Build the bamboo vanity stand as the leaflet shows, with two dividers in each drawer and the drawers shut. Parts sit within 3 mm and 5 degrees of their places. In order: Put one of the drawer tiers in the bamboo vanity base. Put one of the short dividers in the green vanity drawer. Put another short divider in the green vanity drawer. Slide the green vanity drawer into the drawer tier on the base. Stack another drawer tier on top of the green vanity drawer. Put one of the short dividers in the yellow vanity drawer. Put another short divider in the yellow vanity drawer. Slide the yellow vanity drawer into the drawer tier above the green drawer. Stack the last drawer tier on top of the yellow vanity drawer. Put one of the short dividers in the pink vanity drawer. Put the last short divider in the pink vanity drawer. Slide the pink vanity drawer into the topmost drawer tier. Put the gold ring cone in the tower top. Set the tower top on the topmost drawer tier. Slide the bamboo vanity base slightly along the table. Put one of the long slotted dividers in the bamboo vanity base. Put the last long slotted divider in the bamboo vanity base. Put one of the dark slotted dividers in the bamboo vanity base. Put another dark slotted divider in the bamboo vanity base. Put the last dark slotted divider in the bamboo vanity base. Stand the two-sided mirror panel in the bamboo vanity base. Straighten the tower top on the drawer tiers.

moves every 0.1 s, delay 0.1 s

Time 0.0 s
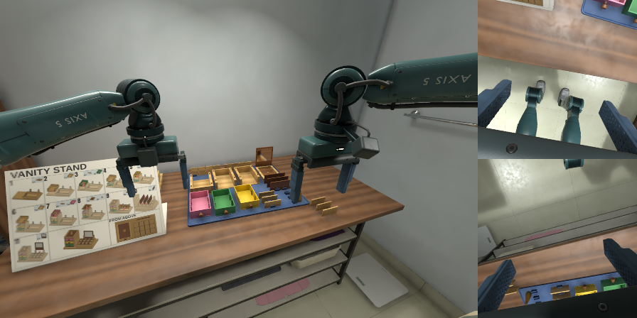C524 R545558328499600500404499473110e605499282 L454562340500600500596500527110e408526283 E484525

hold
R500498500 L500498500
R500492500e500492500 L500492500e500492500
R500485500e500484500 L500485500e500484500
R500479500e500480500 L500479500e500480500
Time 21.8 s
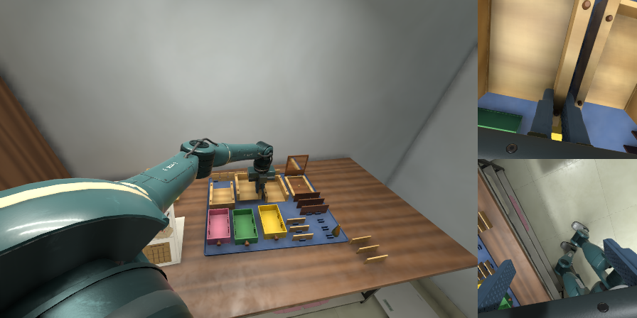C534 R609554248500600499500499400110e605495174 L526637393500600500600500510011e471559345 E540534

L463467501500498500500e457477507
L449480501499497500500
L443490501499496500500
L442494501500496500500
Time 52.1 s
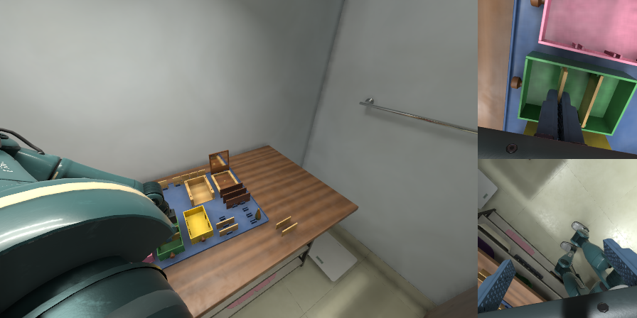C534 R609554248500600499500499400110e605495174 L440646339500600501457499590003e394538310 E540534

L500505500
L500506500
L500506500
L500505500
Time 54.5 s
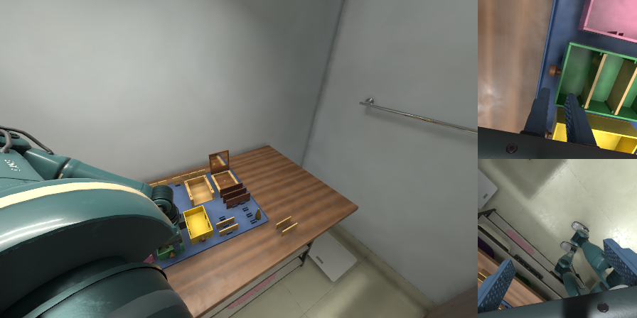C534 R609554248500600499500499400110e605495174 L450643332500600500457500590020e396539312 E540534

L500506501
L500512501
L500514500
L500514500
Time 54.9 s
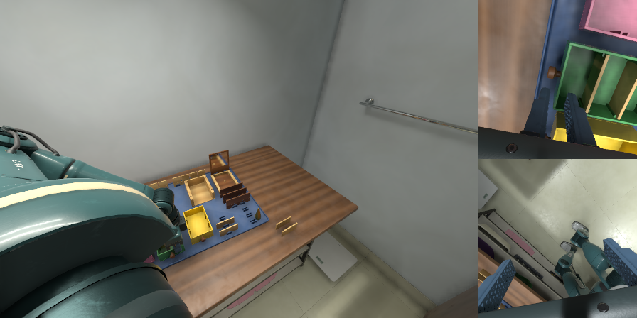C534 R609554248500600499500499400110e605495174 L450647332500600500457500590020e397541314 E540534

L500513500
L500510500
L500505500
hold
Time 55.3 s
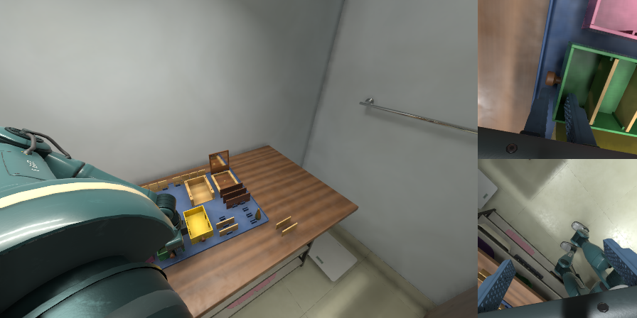C534 R609554248500600499500499400110e605495174 L450651332500600500457500590020e399543317 E540534

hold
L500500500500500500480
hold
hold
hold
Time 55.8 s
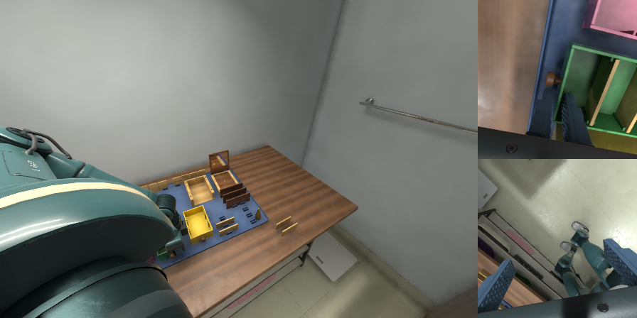C534 R609554248500600499500499400110e605495174 L450651332500600500457500590004e399543317 E540534

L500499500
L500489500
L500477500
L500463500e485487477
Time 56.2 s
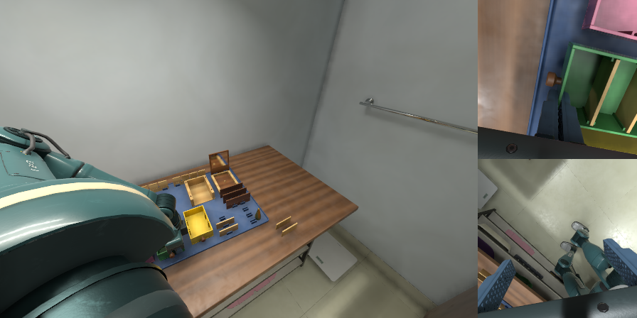C534 R609554248500600499500499400110e605495174 L450648332500600500457500590002e397540314 E540534

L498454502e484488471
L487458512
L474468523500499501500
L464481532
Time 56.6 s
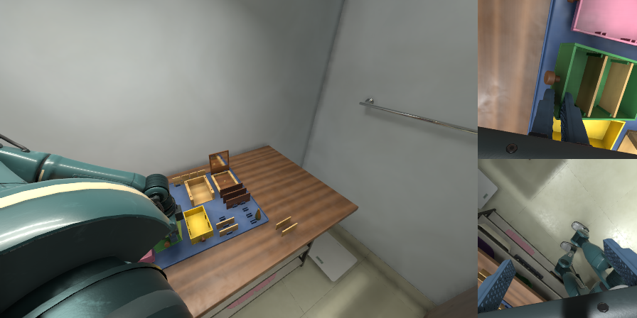C533 R609554248500600499500499400110e605495174 L445630336500600500457500590008e390535301 E540534

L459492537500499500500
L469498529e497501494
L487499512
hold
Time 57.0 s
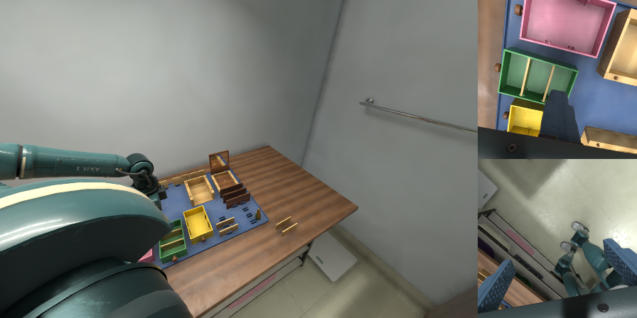C534 R609554248500600499500499400110e605495174 L431626349500600500455500589000e389534298 E540534

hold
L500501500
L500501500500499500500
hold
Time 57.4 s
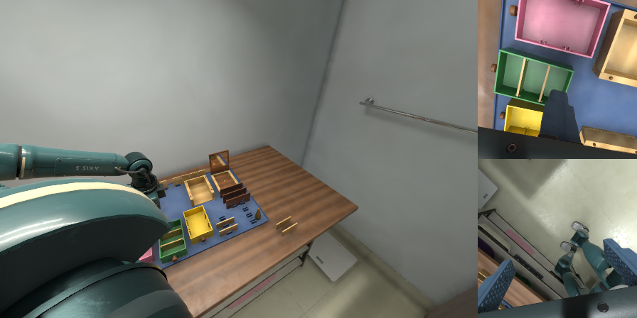C534 R609554248500600499500499400110e605495174 L431626349500600500455500589000e389534298 E540534

hold
L508503493500501500520
L517507485500502500500
L526512477500503500500
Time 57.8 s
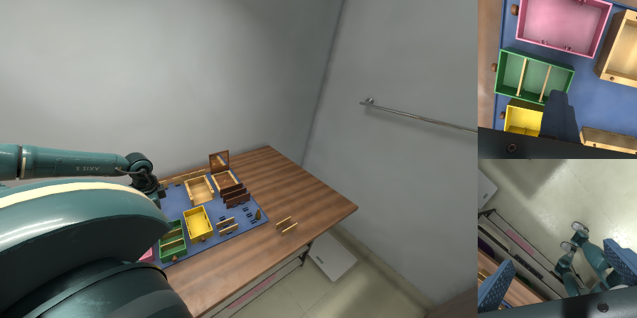C534 R609554248500600499500499400110e605495174 L434627346500600500456500590004e390534299 E540534

L533515470500503500500
L535516468500503500500
L533516471500503500500
L523519480
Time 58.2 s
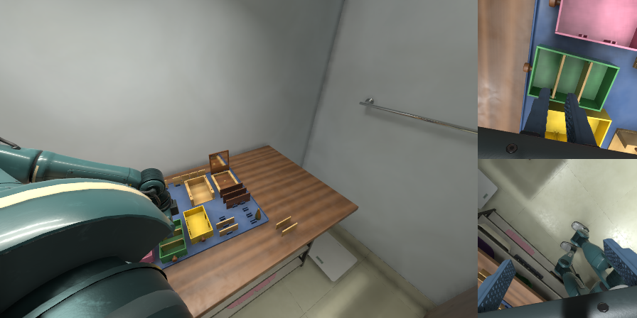C534 R609554248500600499500499400110e605495174 L448634334500600500460499592020e393537307 E540534

L512521489500501499500
L504518495
L501512499
L500506500
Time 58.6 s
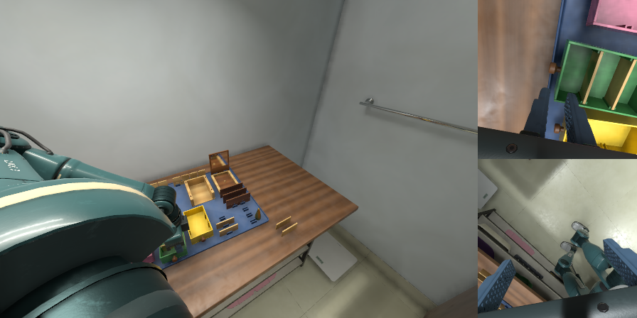C534 R609554248500600499500499400110e605495174 L453642329500600501461500592020e396540313 E540534

hold
hold
L499505501
L499511501
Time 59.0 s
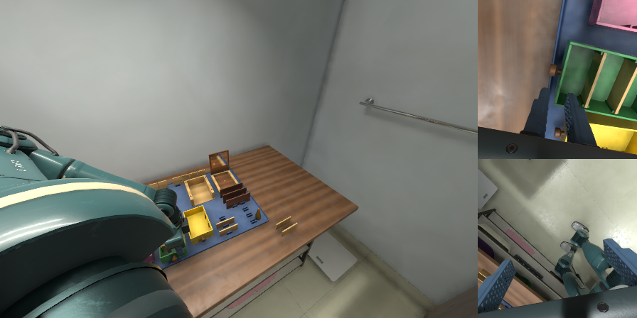C533 R609554248500600499500499400110e605495174 L453644329500600501461500592020e397540314 E540534

L500514500500500501500
L501514499
L500513500
L500510500
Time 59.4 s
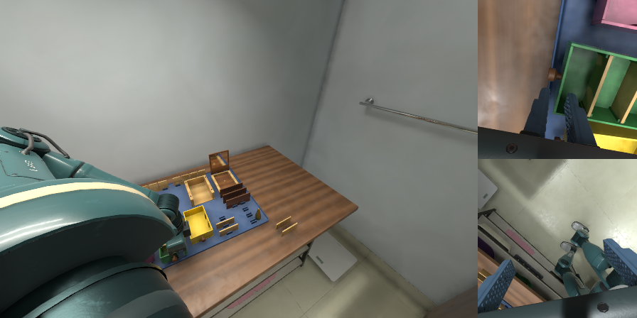C534 R609554248500600499500499400110e605495174 L453649329499600501461499592020e399543317 E540534

L500505500
hold
hold
L500500500500500500480
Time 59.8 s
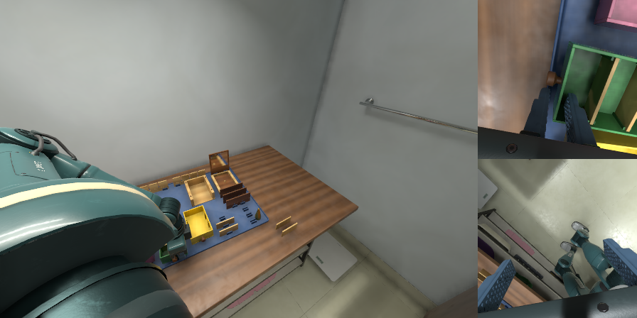C534 R609554248500600499500499400110e605495174 L453651329500600501461499592020e400544318 E540534

hold
hold
hold
L500498500
